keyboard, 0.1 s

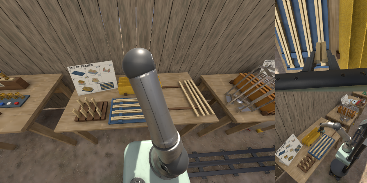R 85 592 528, 0 100 0, -7 0 100, 28. Base. Camera 761, 0 77 64, 100 0 0

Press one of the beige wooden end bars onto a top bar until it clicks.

> d24 f2 w2 x28
